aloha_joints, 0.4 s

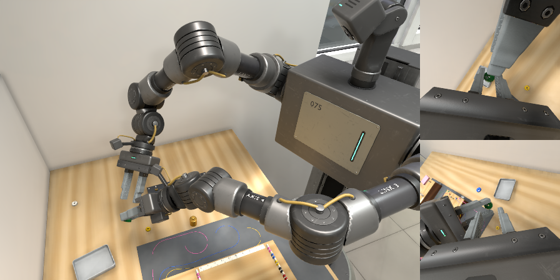R joints 123 -6 140 108 68 -18 -25, 625 -271 158, 61 41 -68, 40 -90 -19, 35. L joints 87 -12 -98 68 -30 -33 -121, 651 -242 125, 65 -55 -52, -69 -16 -70, 24. Torso joints 651. Base. Camera 789 262 790, -50 -59 -64, -77 64 0
[1.524, -0.203, -1.717, 1.188, -0.530, -0.570, -2.120, 0.22, 2.153, -0.107, 2.439, 1.894, 1.190, -0.312, -0.437, 0.31, 0.651, 0.000, 0.000, 0.000]

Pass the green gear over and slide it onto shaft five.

[1.525, -0.204, -1.716, 1.188, -0.531, -0.571, -2.120, 0.00, 2.079, -0.160, 2.418, 1.826, 1.200, -0.371, -0.361, 0.31, 0.651, 0.000, 0.000, 0.000]
